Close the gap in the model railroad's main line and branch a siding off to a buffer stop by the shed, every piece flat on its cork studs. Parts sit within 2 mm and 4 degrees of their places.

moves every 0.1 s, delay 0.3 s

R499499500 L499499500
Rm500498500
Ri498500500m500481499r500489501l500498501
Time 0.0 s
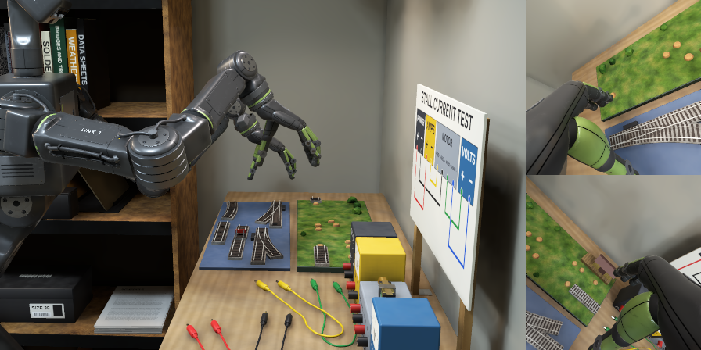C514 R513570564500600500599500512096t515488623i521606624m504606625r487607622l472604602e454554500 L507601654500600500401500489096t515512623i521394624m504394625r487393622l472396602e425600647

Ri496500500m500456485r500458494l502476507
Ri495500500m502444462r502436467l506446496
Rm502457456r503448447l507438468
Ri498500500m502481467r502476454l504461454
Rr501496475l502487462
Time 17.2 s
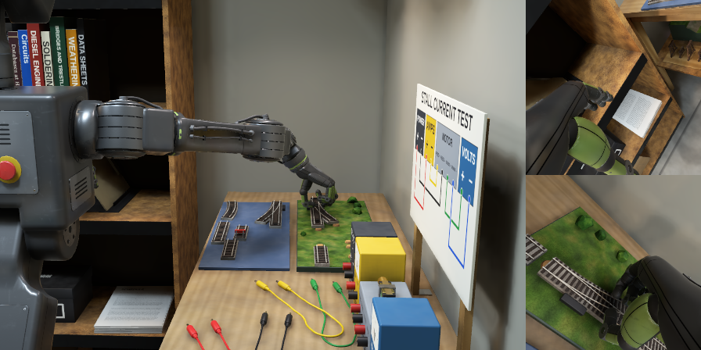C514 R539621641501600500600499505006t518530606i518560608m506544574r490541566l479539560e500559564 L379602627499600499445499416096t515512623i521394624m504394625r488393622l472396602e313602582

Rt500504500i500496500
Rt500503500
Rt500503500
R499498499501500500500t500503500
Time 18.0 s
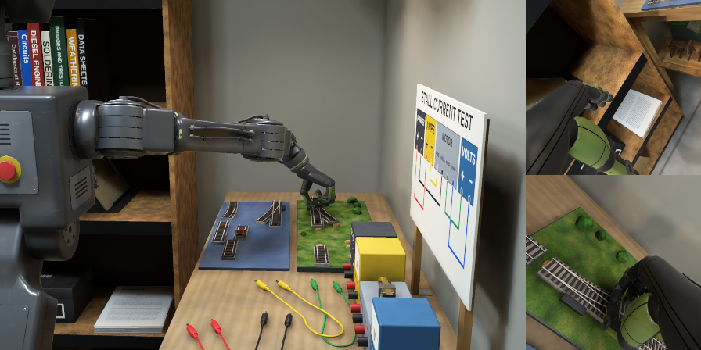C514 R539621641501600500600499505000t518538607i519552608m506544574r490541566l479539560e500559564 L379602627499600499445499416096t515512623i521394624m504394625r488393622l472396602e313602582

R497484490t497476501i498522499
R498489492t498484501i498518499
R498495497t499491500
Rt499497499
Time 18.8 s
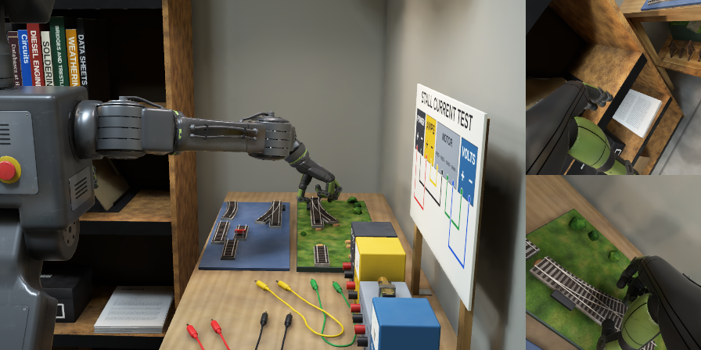C514 R538617638500600500600500506030t515516608i516578607m506544574r490541566l479539560e502557560 L379602627499600499445499416096t515512623i521394624m504394625r488393622l472396602e313602582

hold
R499504499
R499510499
R499512499
R500511499
R499508499
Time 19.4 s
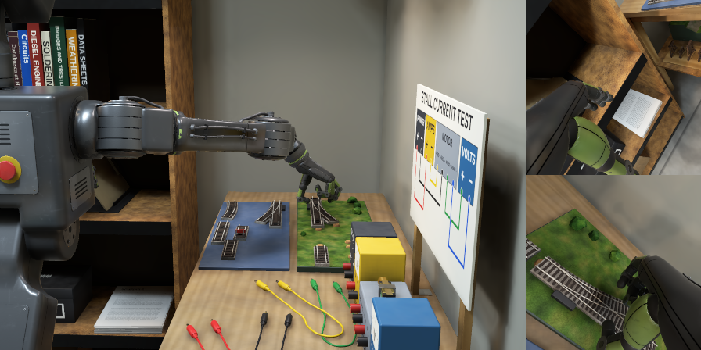C514 R538619638500600500600500506030t515516607i516578607m506544574r490541566l479539560e502558560 L379602627499600499445499416096t515512623i521394624m504394625r488393622l472396602e313602582

R499505499
R499504499
R499502499
hold
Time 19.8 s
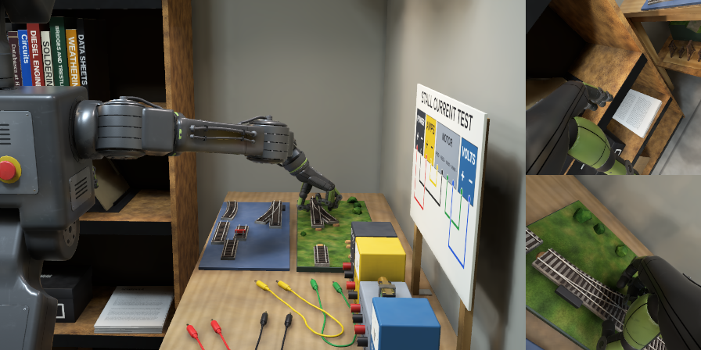C514 R538623638500600500600500506030t515516607i516578607m506544574r490541566l479539560e501559561 L379602627499600499445499416096t515512623i521394624m504394625r488393622l472396602e313602582

hold
Rt501504499i500495500
hold
Rt501505499i500495500
Rt500501500i500499500
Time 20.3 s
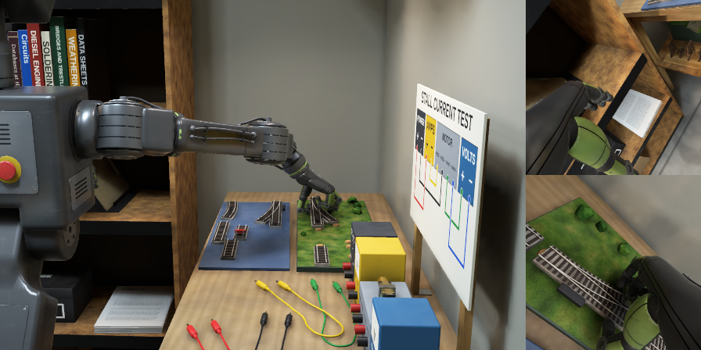C514 R538625638500600500600500506030t515516607i516578607m506544574r490541566l479539560e501560561 L379602627499600499445499416096t515512623i521394624m504394625r488393622l472396602e313602582

Rt500503500i501497499m500500498r500500499l500501499
Rt500505499i501495498m500500497r500500497l501500497
Rm500500497
R499495499m500500497r500500497l501500497
R498491499m500500497r500500497l501500497
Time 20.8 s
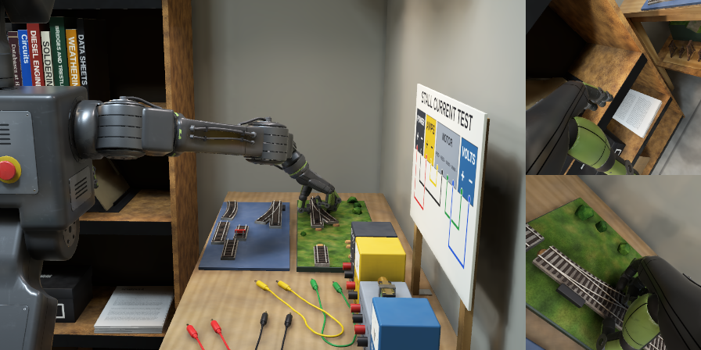C514 R538625638500600500600500506026t516518607i517575608m506544573r490541565l479539558e501560561 L379602627499600499445499416096t515512623i521394624m504394625r488393622l472396602e313602582

R498487499m500500497
R499487500m500500497r500500497l500500498
R501491504m500500497l500500498
R502496508m500500497r500501497
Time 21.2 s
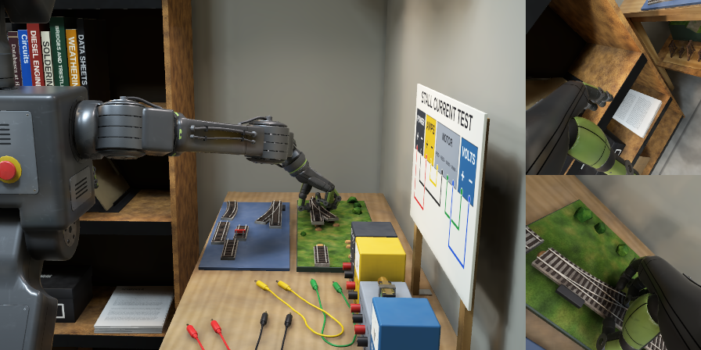C514 R538622639500600500600500506026t516518607i517575607m506544569r490540561l480539555e502559561 L380602627499600499445499416096t515512623i521394624m504394625r488393622l472396602e313602582

R500499507
R499499502500501499500m500500497r500501498l500501499
hold
hold
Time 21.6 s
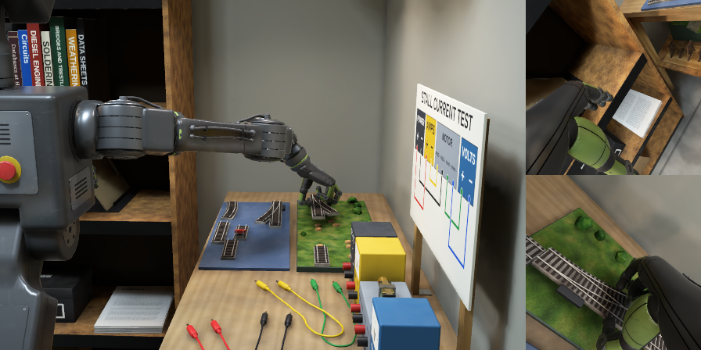C514 R539620641500600500600500506026t516518607i517575607m506544566r490541558l479539553e500559564 L379602627499600499445499416096t515512623i521394624m504394625r488393622l472396602e313602582

R500500498501500500500m500501499r499501499l500501499
R500503498503501500500
R499504499
R499504500
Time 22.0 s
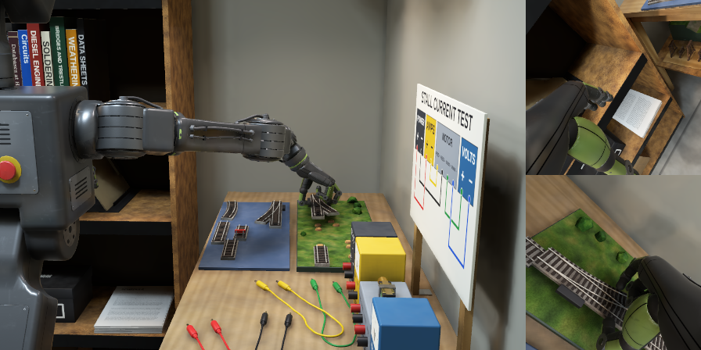C514 R539621641501600501600499505026t516518607i517575607m506544563r490542557l479540552e500559564 L379602627499600499445499416096t515512623i521394624m504394625r488393622l472396602e313602582

R499504500
R499504500
R499503500
R499503499
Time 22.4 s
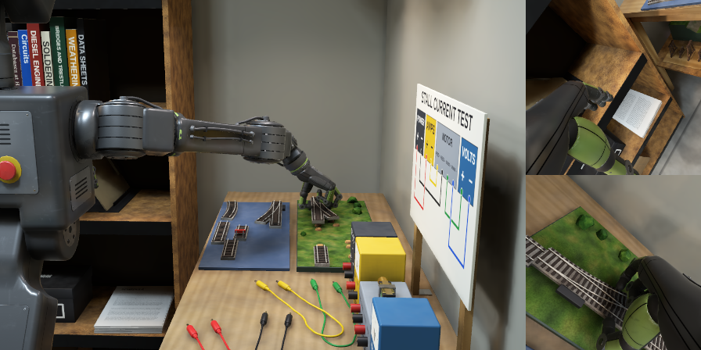C514 R539624642500600503600499504026t516518607i517575607m506545563r490542557l478541551e499560564 L379602627499600499445499416096t515512623i521394624m504394625r488393622l472396602e313602582

hold
hold
hold
Rt500503499i500497499
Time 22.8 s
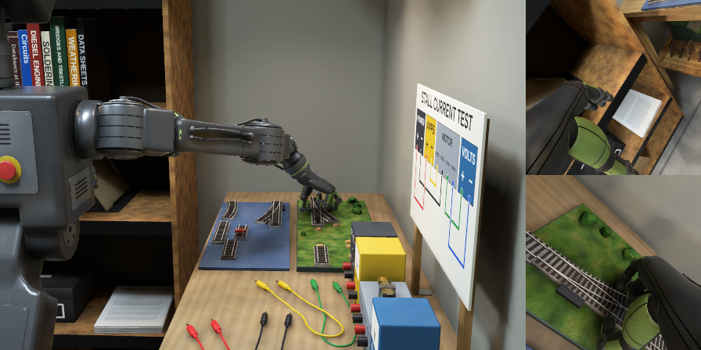C514 R539626642500600503600499504026t516518607i517575607m506545563r490542557l478541551e499561564 L379602627499600499445499416096t515512623i521394624m504394625r488393622l472396602e313602582

Rt499500500i500499500
Rt499498501i500502500
Rt499497501i500503500
hold
Rt501499500m500499503r500500502l500499502
Rm500500506r500500504
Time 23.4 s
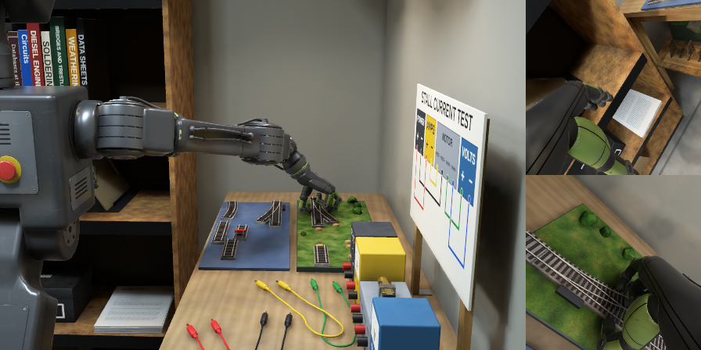C514 R539625642501600503600499504029t515517607i516577607m506545563r490542557l478541551e499561564 L379602627499600499445499416096t515512623i521394624m504394625r488393622l472396602e313602582

Rm500500506r500499503l500499505
R499496499m500500506r500498506
R499492499m500499505r500499505
R499488498m500499505r500499505l501500502
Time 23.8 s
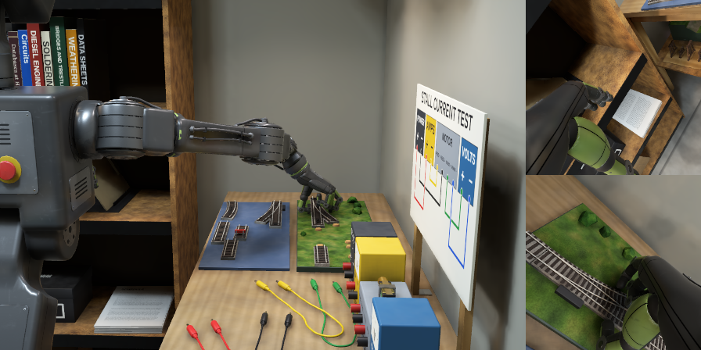C514 R539625642501600503600499504030t516516608i516578607m506544568r490542560l478540554e499561564 L379602627499600499445499416096t515512623i521394624m504394625r488393622l472396602e313602582

R499485498t499500500r500500502l501500502
R493482500r500500502
R483478502r500500501l500500502
R470476505499501500500
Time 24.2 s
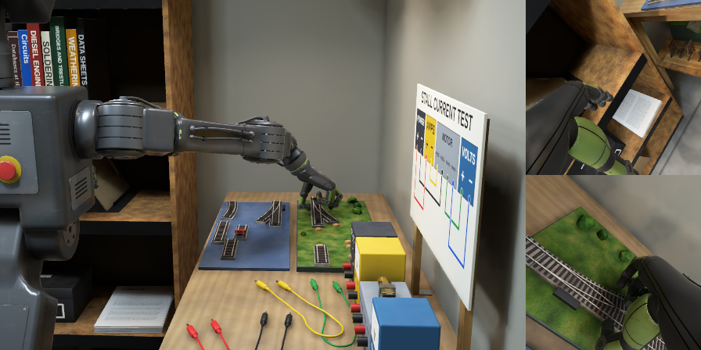C514 R540621642501600503600499504030t516516607i516578607m506543574r490540565l478539558e500559563 L379602627499600499445499416096t515512623i521394624m504394625r488393622l472396602e313602582

R456476508499503500500
R443481510499503500500
R437488511499503500500
R435498512499503500500
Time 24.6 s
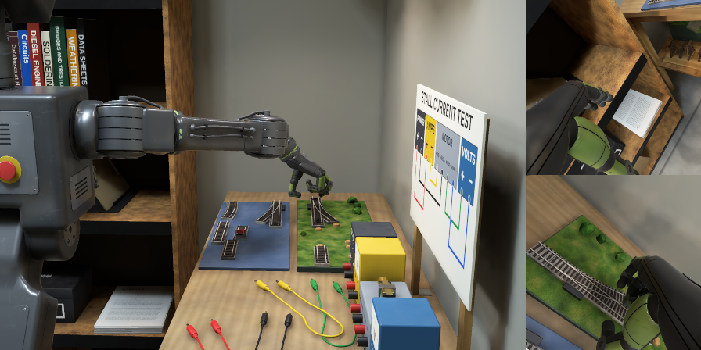C514 R530613644501600502600499503030t516516607i516578607m506543574r490540566l478539559e500557564 L380602627499600499445499416096t515512623i521394624m504394625r488393622l472396602e313602582

R434506512499503501500
R437514511499503501500
R444519509499503500500
R456519507499503500500
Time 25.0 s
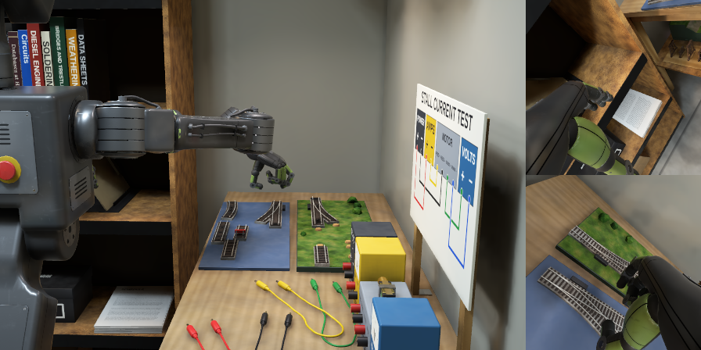C514 R499611650500600501600500498030t516516607i516578607m506543574r490540566l478539559e491557575 L379602627499600499445499416096t515512623i521394624m504394625r488393622l472396602e313602582

R470513504
R483506502
hold
hold
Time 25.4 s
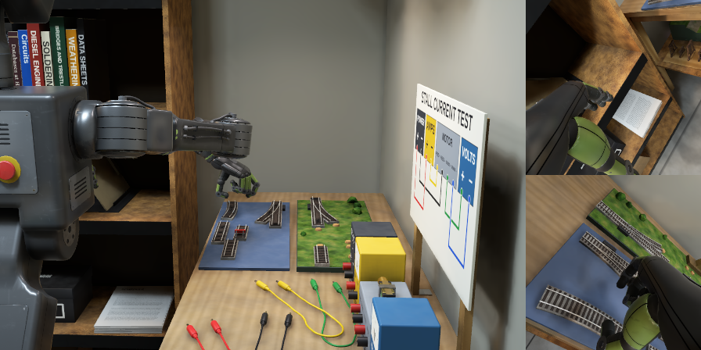C514 R480619654500600500600500494030t516516607i516578607m506543574r490540566l478539559e480562583 L379602627499600499445499416096t515512623i521394624m504394625r488393622l472396602e313602582

hold
R499499499
hold
hold
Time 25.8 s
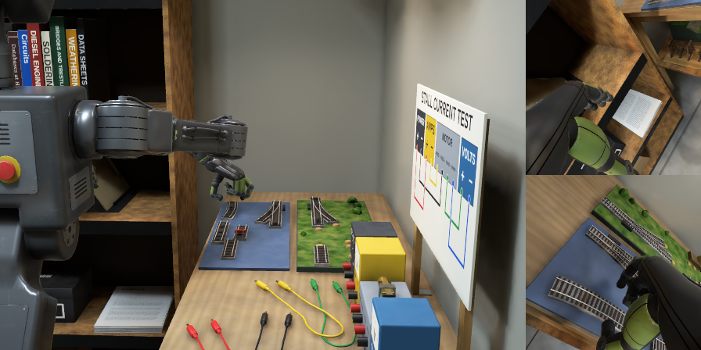C514 R478619655500600500600500494030t516516607i516578607m506543574r490540566l478539559e479562584 L379602627499600499445499416096t515512623i521394624m504394625r488393622l472396602e313602582

R499499499
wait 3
R498506499t501502500
R498512499t500504500i500495499m500500499r500500499l501500499
R499513499500499500500t500502499i500496500m500501500r501500500l501500500
R499510499t500503499i500495500m500500499r500500499
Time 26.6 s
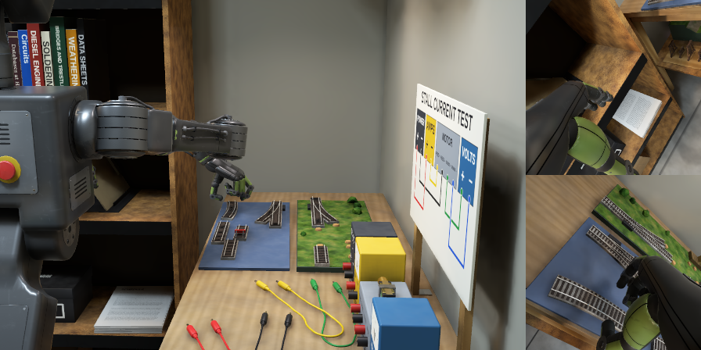C514 R478621655500600500600500494030t516516607i516578607m506543574r490540566l478539559e479563584 L379602627499600499445499416096t515512623i521394624m504394625r488393622l472396602e313602582

R499508499t501509497i501491498m500500498r500500498l500500498
R499506499t500501499i500499500m500500501r499500500l500500501
R499504499i500502501m500500501r500500501
R499503499t500496501
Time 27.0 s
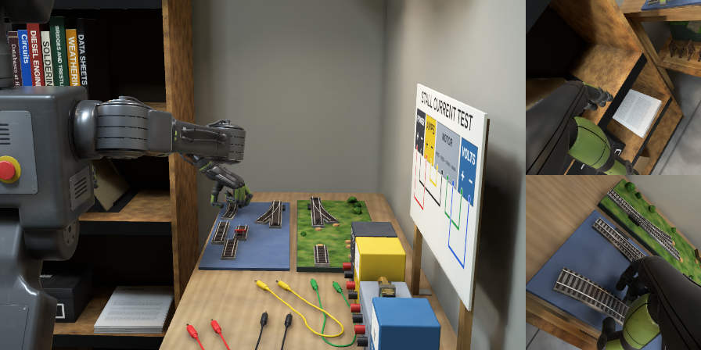C514 R478626655500600500600500495024t516519607i517573607m506544574r490540566l479539559e478565584 L379602627499600499445499416096t515512623i521394624m504394625r488393622l472396602e313602582

hold
hold
Rt501504500i500495500
hold
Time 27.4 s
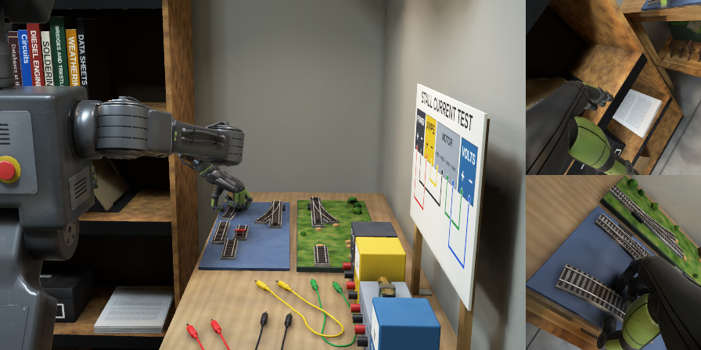C514 R478628655500600500600500495023t516520606i517573607m506544574r490540566l479539560e477566584 L379602627499600499445499416096t515512623i521394624m504394625r488393622l472396602e313602582

Rt501505500
Ri500495500
Rt500498500i500500501
Rt499500499i500498499m500500499r500500499l500500499
Rt500503498i501496498m500500497r500500497l500500497
Rt500504499l501500497
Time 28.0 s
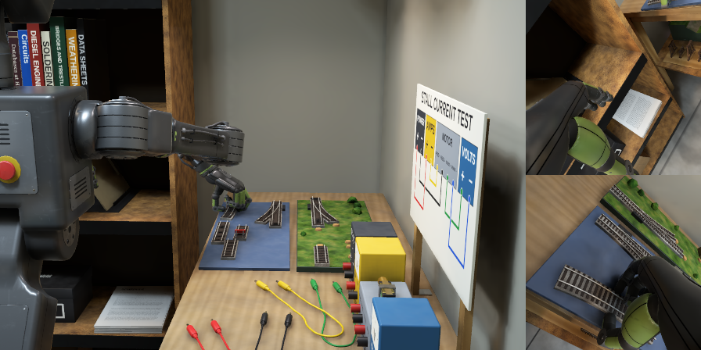C514 R478628655500600500600500495017t517524606i517569607m506544574r490540566l479539560e477566584 L379602627499600499445499416096t515512623i521394624m504394625r488393622l472396602e313602582

Rt501504499i501496499m500500497r500500497
R499495499i500495499m500500497r500500497l501501498
R500491499t500504499m500500497r500500497l501500498
R500487499m500500497r500500497l500500498
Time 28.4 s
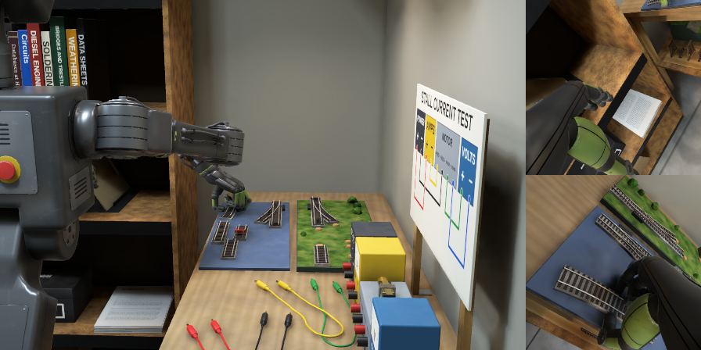C514 R478628655500600500600500495016t517524606i518567607m506544571r490540564l479539557e477566584 L379602627499600499445499416096t515512623i521394624m504394625r488393622l472396602e313602582

R500485498m500500497r500500497l500500498
R506482493
R516478486500499500500i501495498m500500497r500501497l500501498
R530476477500498500500
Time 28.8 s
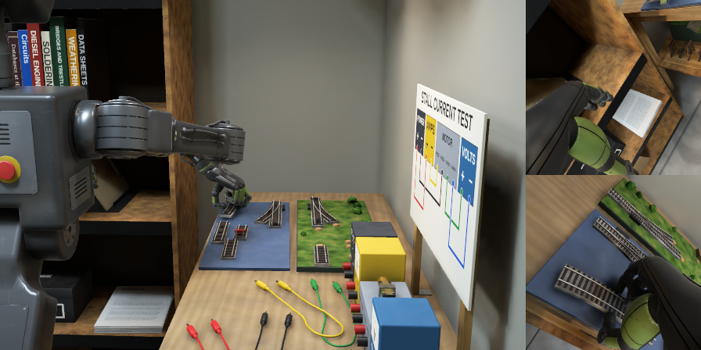C514 R478625655500600500600500495016t517525606i517568608m506544568r490540561l479540555e478565584 L379602627499600499445499416096t515512623i521394624m504394625r488393622l472396602e313602582

R540476469500497500500
R547477463500497500500m500501498r499501499l500501498
R551480461500497500500
R552488461499497500500
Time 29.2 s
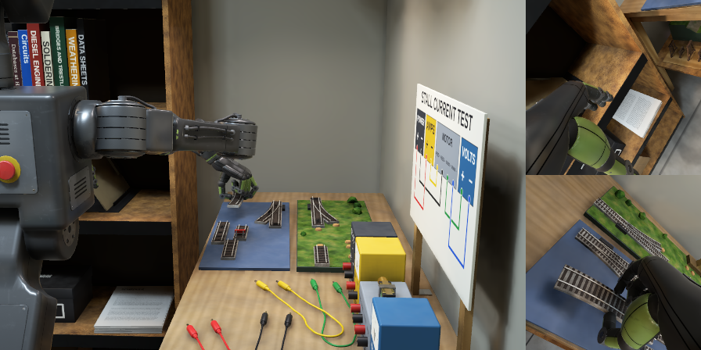C514 R488616647500600500600500497016t517525607i517568608m506544565r490541558l479541553e492559574 L379602627500600499445499416096t515512623i521394624m504394625r488393622l472396602e313602582

R550495461499497500500r500501499
R550498461500496500500
R551500461500496500500
R552507461500497500500
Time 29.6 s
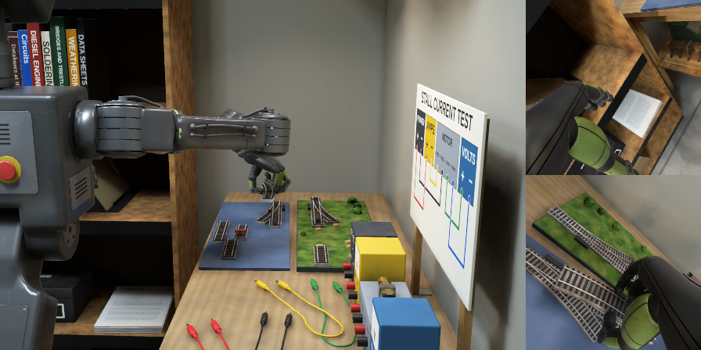C514 R510609630500600500600500502016t517525607i517568608m506545563r490541557l478542551e507554553 L380602627499600499445499416096t515512623i521394624m504394625r488393622l472396602e313602582

R551514461500497500500
R547519464500497500500
R540520469500498500500
R528516477500498499500
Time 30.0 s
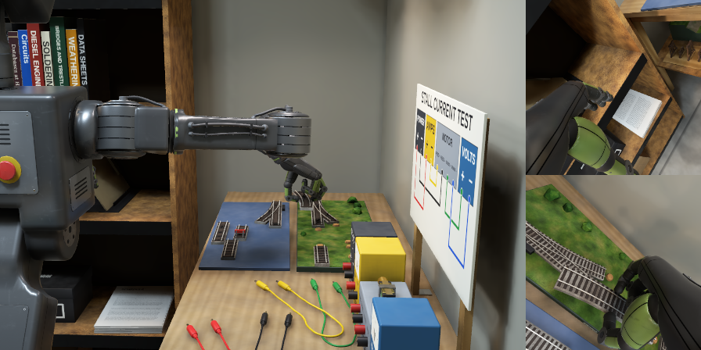C514 R533612613500600500600500507016t517525607i517568608m506545563r490542556l478542551e513551532 L379602627499600499445499416096t515512623i521394624m504394625r488393622l472396602e313602582

R516509486
R507503494
hold
hold
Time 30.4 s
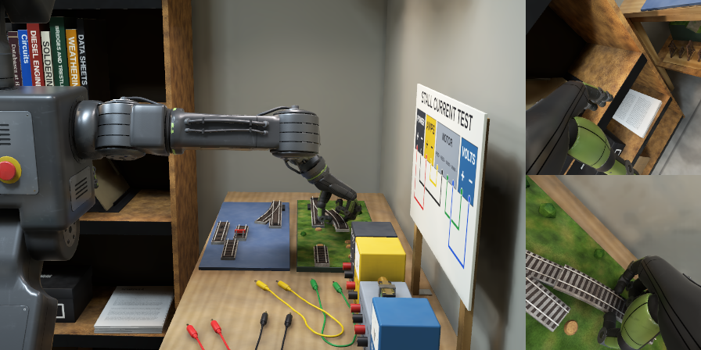C514 R549620601500600499599500511016t517525607i517568608m506545563r490542556l478542551e514549524 L380602627499600499445499416096t515512623i521394624m504394625r488393622l472396602e313602582

hold
R500502499501500501500
R501506499502500501500
R500506499
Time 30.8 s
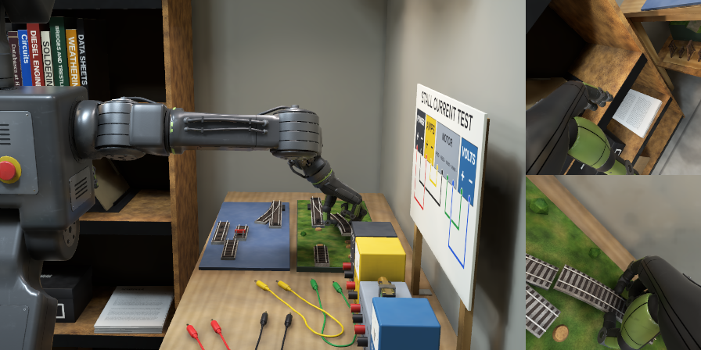C514 R550621600500600500599500511016t517525607i517568608m506545563r490542556l478542551e514549524 L379602627499600499445499416096t515512623i521394624m504394625r488393622l472396602e313602582

R499504500
R499504501
R499504501
R498504500
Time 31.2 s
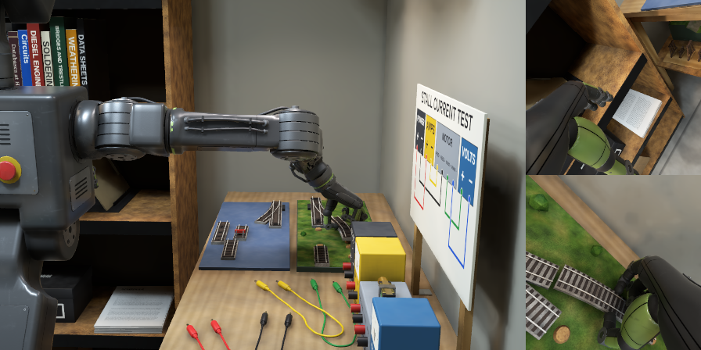C514 R551624600499600501599500511016t517525607i517568608m506545563r490542556l478542551e514550524 L379602627499600499445499416096t515512623i521394624m504394625r488393622l472396602e313602582

R498503499
hold
hold
Rt500502499i501496499r500501500
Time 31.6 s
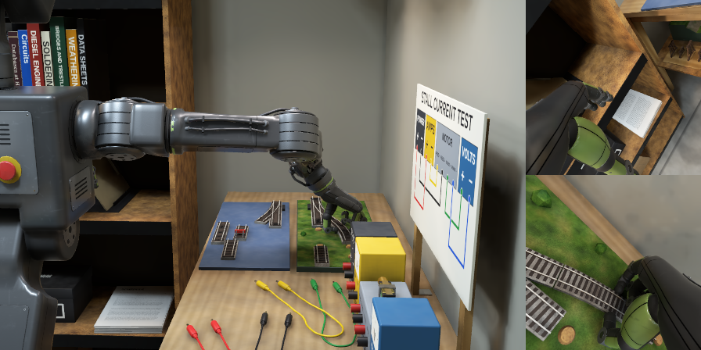C514 R550626601500600501599500511016t517525607i517568607m506545563r490542556l478542551e514550525 L379602627499600499445499416096t515512623i521394624m504394625r488393622l472396602e313602582

Rt500501500i500498500
Rt500499500i500501500r500499500
Rt499496501i499503500r500499500
Rt499495502i499504500
R499499499t499496500
Ri500503500
Rt500498499i500501500
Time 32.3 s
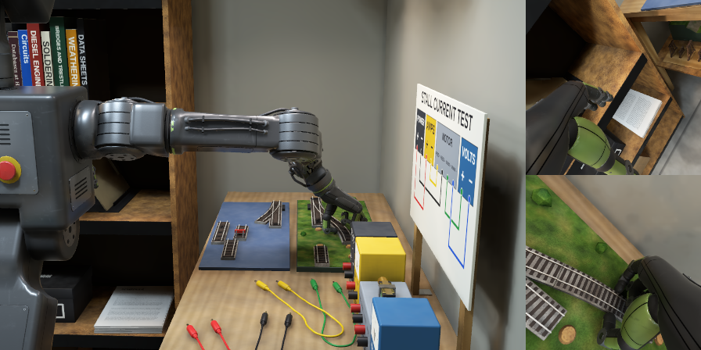C514 R550626601500600501599500511020t517522607i517570607m506545563r490542556l478542551e514550525 L379602627499600499445499416096t515512623i521394624m504394625r488393622l472396602e313602582

Ri500501500
R499494499
R499490499t500501500i500501500
R499486500m500499504r500499502l500499501
R499483500m500500506r500499506l501498505
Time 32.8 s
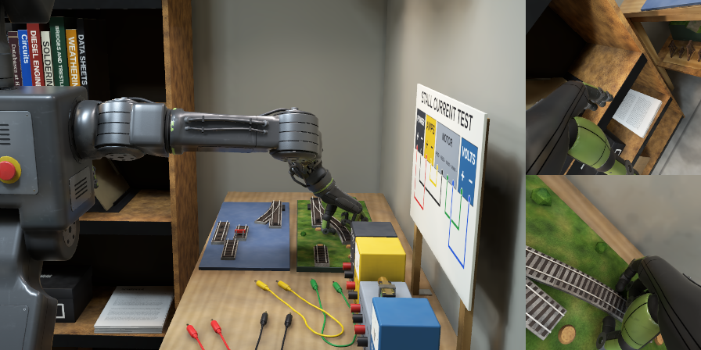C514 R550626601500600501599500511024t517520606i517573607m506545563r490542556l478542551e514550525 L379602627499600499445499416096t515512623i521394624m504394625r488393622l472396602e313602582

R499478499500499500500m500500506l500499504
R499474499m500500506l500499503
R499475499m500499505r500500502l500500502
R499478499m500499504r500500502
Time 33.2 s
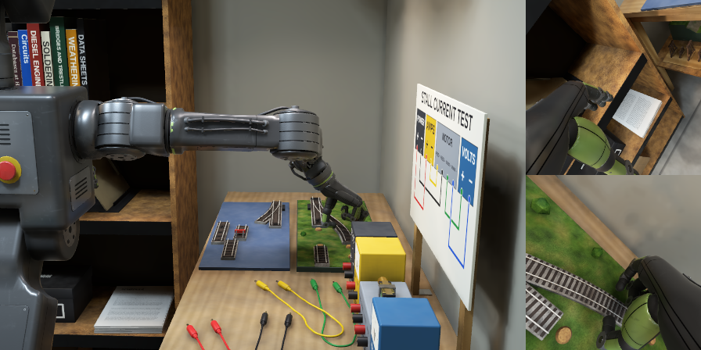C514 R550620601500600501599500511023t517521606i517573607m506544567r490540560l479540554e514549523 L379602627499600499445499416096t515512623i521394624m504394625r488393622l472396602e313602582

R499486499r500500502
R499495499m500500501r500500502l500500502
Rr500500502
Rr500500502
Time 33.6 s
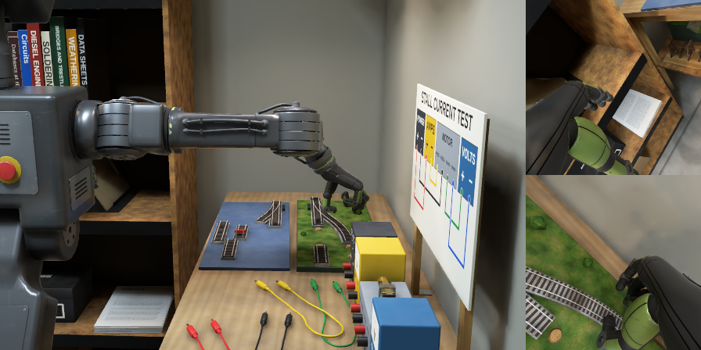C514 R550611601500600501599500512022t517521606i517573607m506543573r490540563l478540556e514547521 L379602627499600499445499416096t515512623i521394624m504394625r488393622l472396602e313602582

Rl501500501 B499500500
Rl501500501 B492501503
B479502508
Rl500499501 B465503514
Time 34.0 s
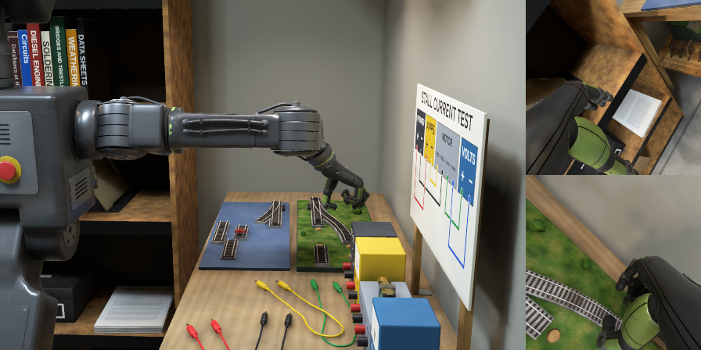C514 R550610601499600501599500512022t517521606i517573607m506543574r490540566l478540558e514547521 L379602627499600499445499416096t515512623i521394624m504394625r488393622l472396602e313602582

B453505519
B445506521
B442505522
B444505522
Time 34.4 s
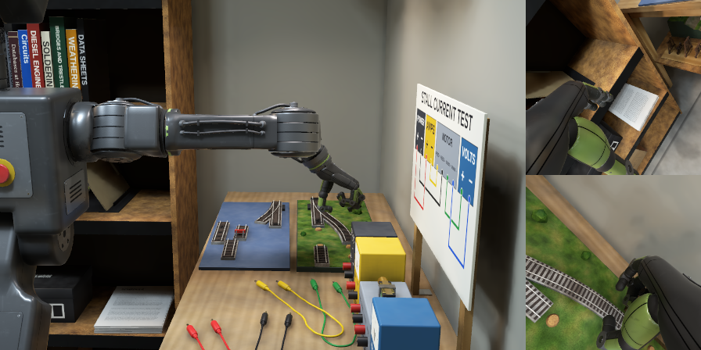C514 R546611596499600501599500515022t517521606i517573607m506543574r490540566l479539559e512547515 L374602617499600499448499415096t515512623i521394624m504394625r488393622l472396602e310602572

B450504520
B460504516
B472503511
B487501506
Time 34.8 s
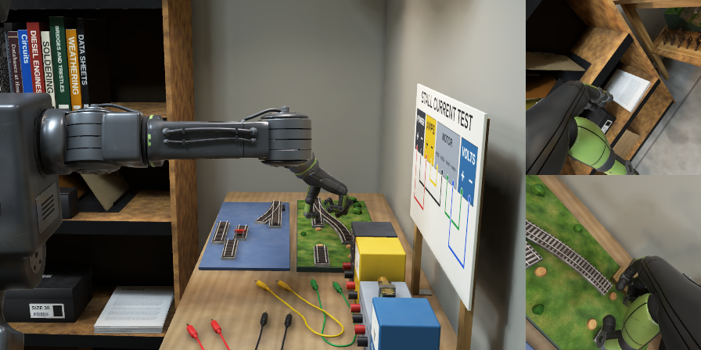C514 R536610580499600501598500521022t517521606i517573607m506543574r490540566l478539560e508547500 L364602590499600500454499411096t515512623i521394624m504394625r488393622l472396602e303602543

hold
hold
hold
hold
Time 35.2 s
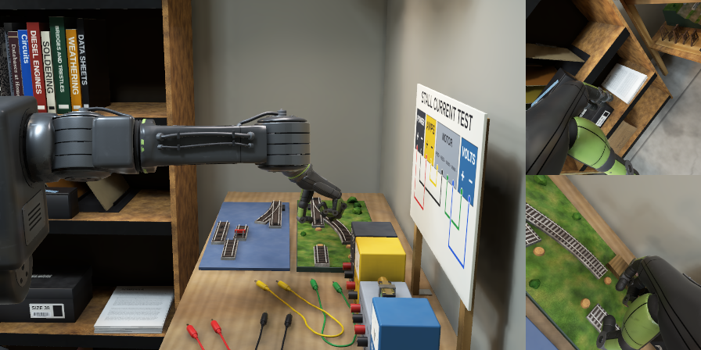C514 R533610574499600502597500524022t517521606i517573607m506543574r490540566l478539560e507547492 L360601578500600500456500410096t515512623i521394624m504394625r488393622l472396602e300602527

hold
hold
hold
hold
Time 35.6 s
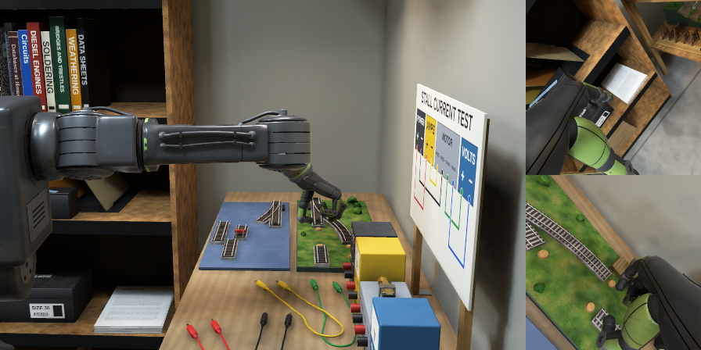C514 R533610576499600501597500524022t517521606i517573607m506543574r490540566l478539560e507547492 L360602580500600499456499410096t515512623i521394624m504394625r488393622l472396602e300602527

hold
R492497503498494499500t500502500i500498500
R482496507496488497500t500505500i501490500
R470496514494479494500i500493501
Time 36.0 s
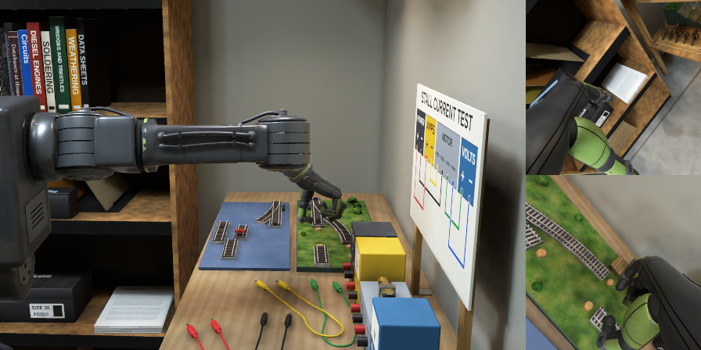C514 R533611576499600501597500524022t517521606i517573607m506543574r490540566l478539560e507547492 L360602580499600499456499410096t515512623i521394624m504394625r488393622l472396602e300602527

R461498519492471492500i500495500
R453500523492466490500i500497500
R450500524493464488500t500501500
R449499523495463486500t500502500
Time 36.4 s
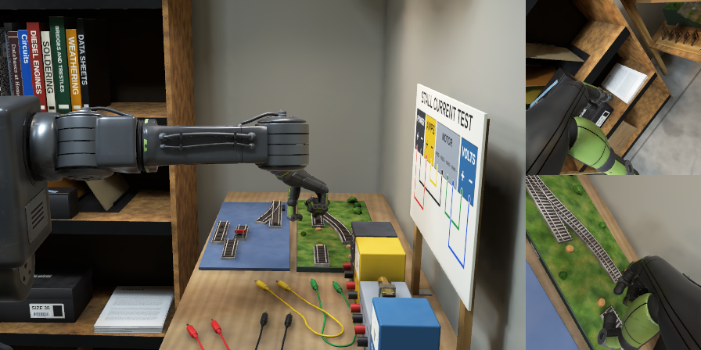C514 R522610582508599493585497553014t517525606i517566608m506543574r490540566l478539560e506549496 L360602580499600499456499410096t515512623i521394624m504394625r488393622l472396602e300602527

R449501522496464486500t501504500i500499500
R453511520498466487500t500501499i500498499
R460521517500471489500t501503498i501495498m500500498r500500497l501501498
R472520511501479492500t500500499i500499500m500500501r500499500l501500500
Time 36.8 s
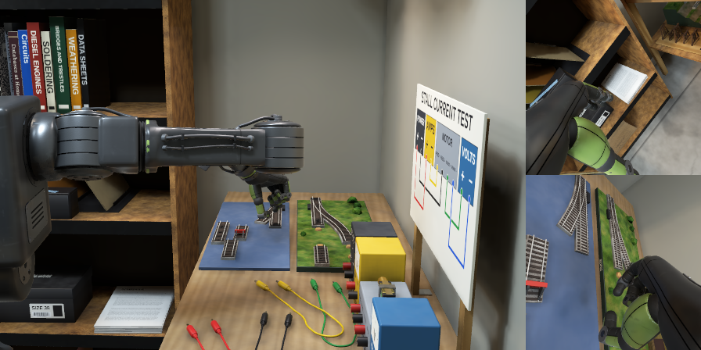C514 R501610593533594495543490590011t517528607i518564608m506543574r490540566l478539560e504552503 L360602580499600499456499410096t515512623i521394624m504394625r488393622l472396602e300602527

R483513506501487495500t500503499i500498499m500500499r500500499l500500499
R491505502501494498500t500501501i499503501m500500502r500500502l500500501
R497500499501498500500
Rr500500501
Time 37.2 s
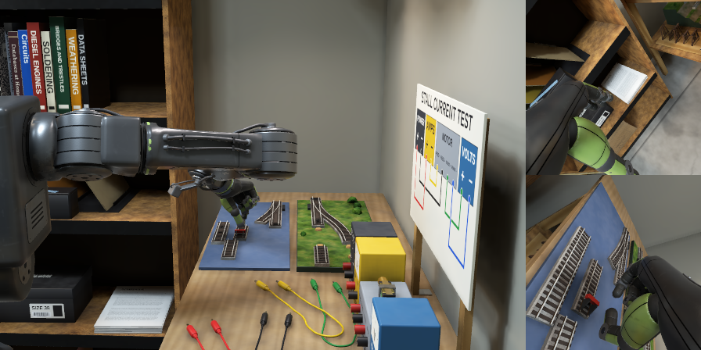C514 R488618600545589508509487599008t517530605i518562607m506543573r490540565l479539559e503556508 L360602580499600499456499410096t515512623i521394624m504394625r488393622l472396602e300602527

R500499499
hold
R498504498
R497508497
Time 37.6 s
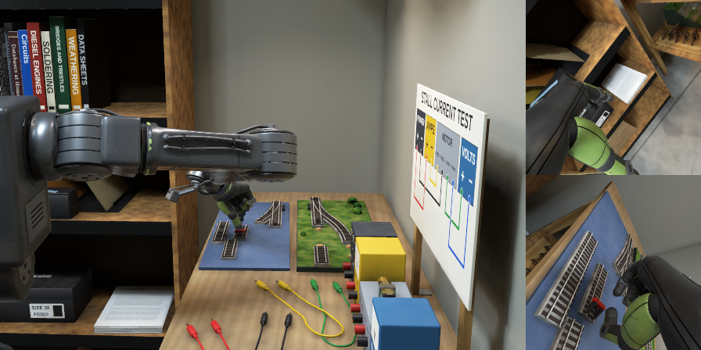C514 R488618600545589509507486599008t517531606i518564608m506543575r490540566l479539559e503556508 L360602580499600499456499410096t515512623i521394624m504394625r488393622l472396602e300602527

R498509497
R499508498
R499507499
R499504500
